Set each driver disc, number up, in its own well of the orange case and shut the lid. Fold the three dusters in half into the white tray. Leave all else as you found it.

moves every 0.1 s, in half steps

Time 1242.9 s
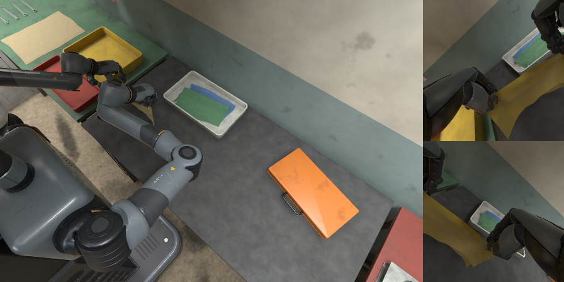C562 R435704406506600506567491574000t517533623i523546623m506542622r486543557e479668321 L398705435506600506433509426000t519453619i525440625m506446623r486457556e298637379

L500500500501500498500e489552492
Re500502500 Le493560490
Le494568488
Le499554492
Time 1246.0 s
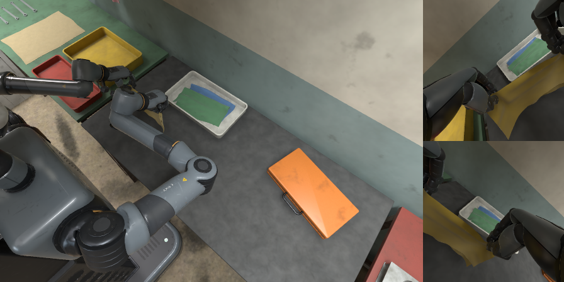C562 R448705398506600507566491574000t517533623i523546623m506542622r486543557e490669311 L410705426506600507433509426000t519453619i525440625m506446623r486457556e302652384

R528502486 L529500484
R528500486 L529500484
R531500485 L531500485
R529500487 L529500487
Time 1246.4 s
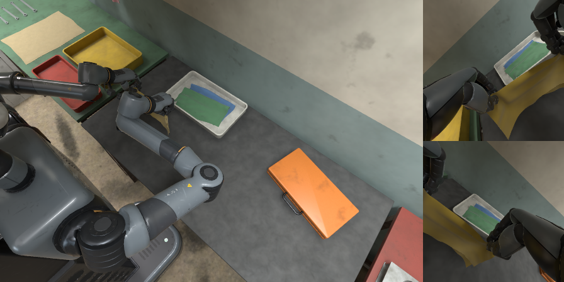C562 R454705395506600507566491574000t517533623i523546623m506542622r486543557e495669306 L417705423506600507433509426000t519453619i525440625m506446623r486457556e307655389

R531502488 L529500487
R532500486e520492475 L532500486
R532500486 L534500487
R534500487 L534500487
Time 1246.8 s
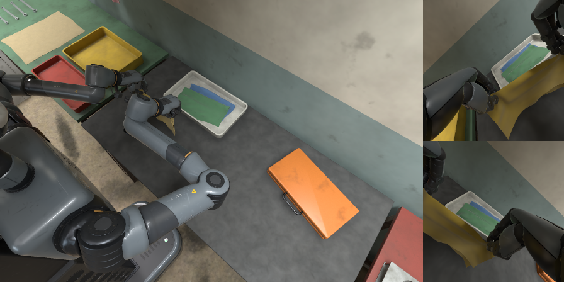C562 R461705392506600507566491574000t517533623i523546623m506542622r486543557e499668300 L424705420506600507433509426000t519453619i525440625m506446623r486457556e313661393

R537502490 L537500487
R540502489 L538500488
R541502490 L540500492
R540500492 L540500492
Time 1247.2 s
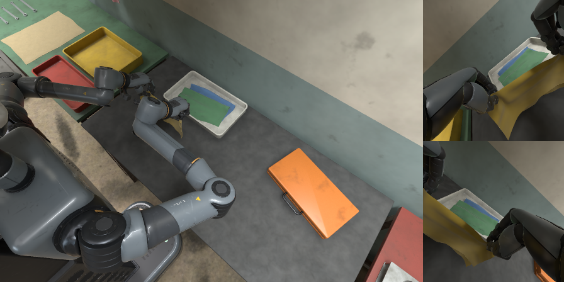C562 R469706390506600507566491574000t517533623i523546623m506542622r486543557e502668294 L432706418506600507433509426000t519453619i525439625m506446623r486457556e322668396

R539502494 L540500492
R538502495 L538500495500500500500
R536502499 L536502499
R535502503e509488487 L533502502
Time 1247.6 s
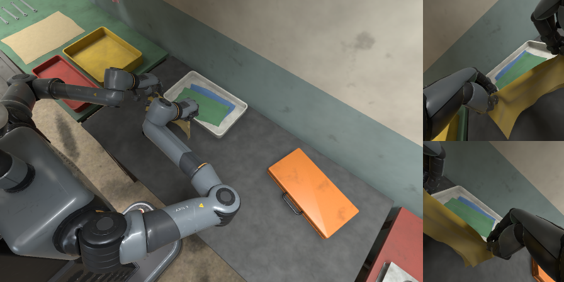C562 R478706388506600507566491574000t517533623i523546623m506542622r486543557e505667289 L441706417506600507433509426000t519453619i525439625m506446623r486457556e331673399

R533502506 L530502507
R529500508 L527502510
R525502513 L526504512
R524504515 L527504514
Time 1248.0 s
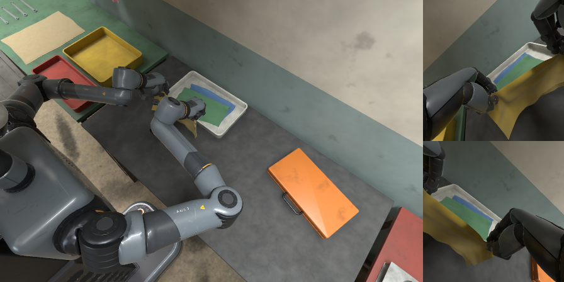C562 R484706390506600507566491574000t517533623i523546623m506542622r486543557e506666288 L447707418506600506433509426000t519453619i525439625m506446623r486457556e338675400

R525506516 L525504516
R525508516 L524506518501500498500
R526508519 L526508519
R525508520 L526508519
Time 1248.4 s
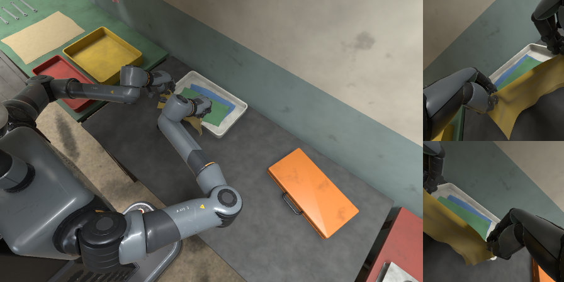C562 R490708394506600507566491574000t517533623i523546623m506542622r486543557e505666288 L453708422506600507433509426000t519453619i525439625m506446623r486457556e343677401

R524508522501500498500 L524508522
R522508521 L524510522501500498500e521498505
R522508521501500498500 L522508524
R521506522 L521506522
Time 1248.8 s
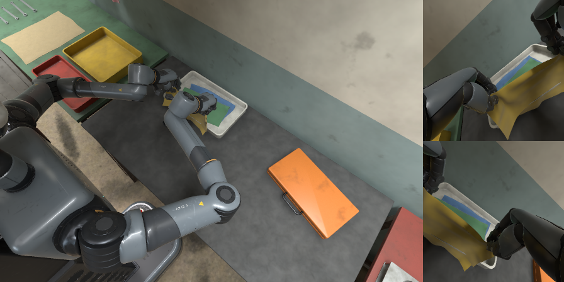C562 R495710399507599507566490574000t517533623i523546623m506542622r486543557e504666291 L458710427507600507433510426000t519453619i525439625m506446623r486457556e348677402

R520506524503500500500 L521508522502500497500
R521506522e496494512 L521508522
R519506521502500497500 L519506521
R519506521 L519506521501500498500
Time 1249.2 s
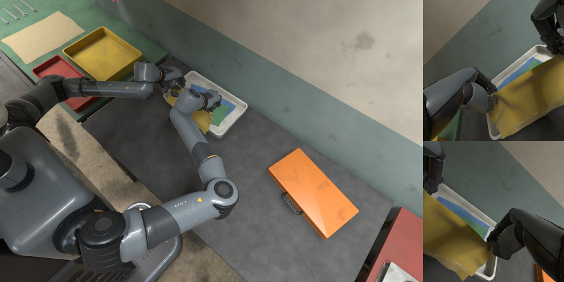C562 R500711404508599509566488574000t517533623i523546623m506542622r486543557e503665294 L463712432508599508433511426000t519453619i525439625m506446623r486457556e352677402

R519508521 L519508521
R519506521503500500500 L519508521504500498500
R518506523504500498500 L519508521
R519508521 L519508521
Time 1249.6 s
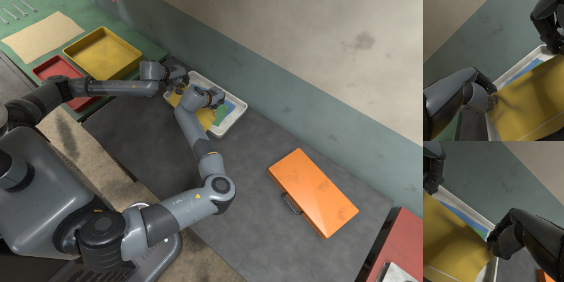C562 R504713409509599510566487574000t517533623i523546623m506542622r486543557e502666297 L467714437509599510433513427000t519453619i525439625m506446623r486457556e357678402

R518510520501500498500 L518510520502500497500
R518510520502500497500 L518510520
R518508520 L518510520502500497500
R516510519504498498500 L518510520
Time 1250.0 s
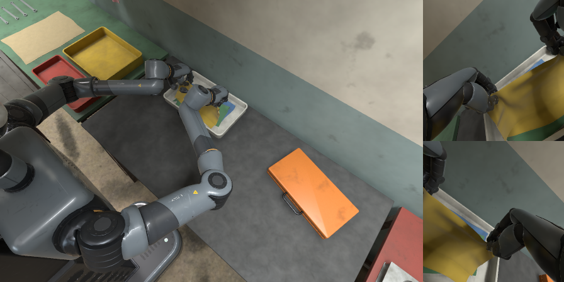C562 R508715413510599511566485573000t517533623i523546623m506542622r486543557e499666300 L471716442510599511434515427000t519453619i525439625m506446623r486457556e361679402

R517512517 L516514519
R514512518 L515514516502500497500
R514512518501500498500 L515512516
R514514515502500497500 L514514515
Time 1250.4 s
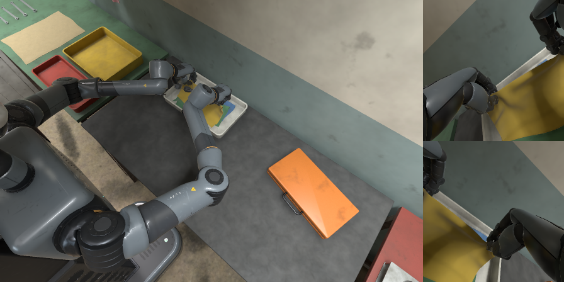C562 R512718417511599512566483574000t517533623i523546623m506542622r486543557e497667303 L475719446512599512434517427000t519453619i525439625m506446623r486457556e364680401

R511514515 L512514514503500500500
R512516514 L512516514
R511518513 L511516513501500498500
R512520511501500498500 L511518513
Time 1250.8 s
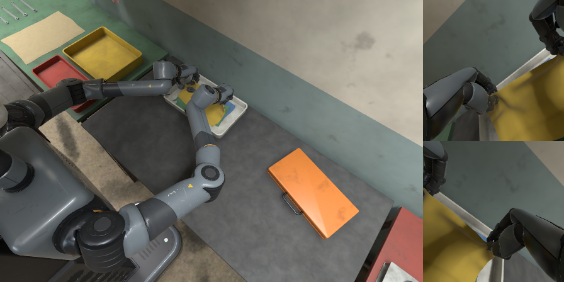C562 R515722420512598513566482573000t517533623i523546623m506542622r486543557e494668306 L478723449512598513434518427000t519453619i525439625m506446623r486457556e368680401

R509518511e492500511 L509518511
R507518510 L510516510501500498500e513500499
R509516509503500500500 L509516509e511500498
R509518509 L507516507e511502495
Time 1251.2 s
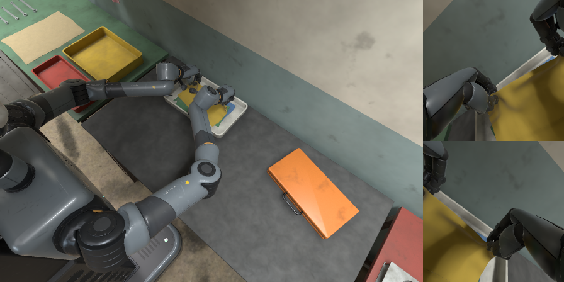C562 R517726423513598514565481573000t517533623i523546623m506542622r486543557e492669309 L480727451513598514434519427000t519453619i525439625m506446623r486457556e371681400

R507518507 L505518506503500500500e511504495
R506516509501500498500 L507516507
R505516506 L505516506
R505516506 L505514506501498498500
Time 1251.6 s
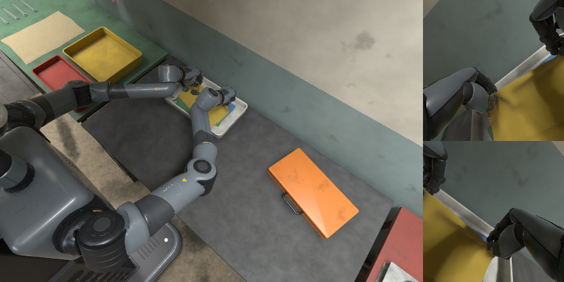C562 R518730425513598515565480573000t517533623i523546623m506542622r486543557e489670311 L481730453513598515434519427000t519453619i525439625m506446623r486457556e373681399

R505514506501500498500 L505512506
R505512506 L504514505
R504514505 L504512505
R502512504 L503512502501500498500
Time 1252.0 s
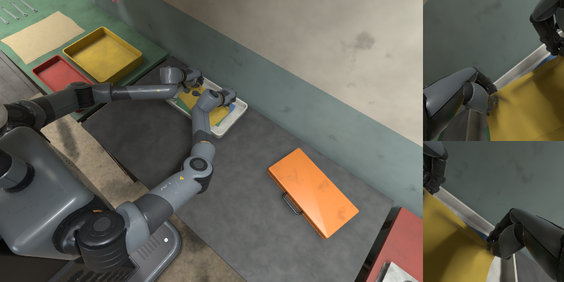C562 R519733426514598515565480573000t517533623i523546623m506542622r486543557e486671313 L482733454513598515435520427000t519453619i525439625m506446623r486457556e375682398

R502506501 L502506501
hold
hold
hold
hold
